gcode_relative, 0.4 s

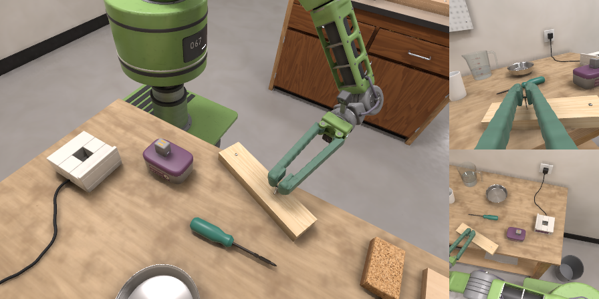R 680 -364 979, -27 -94 -21, -96 27 -1, 6. Camera 713 -729 1471, -29 58 -76, 86 51 6

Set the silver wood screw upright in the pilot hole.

G91 G1 X-0.4 Y0.1 Z-3.4 A0.0 B0.0 C0.0 S0.0
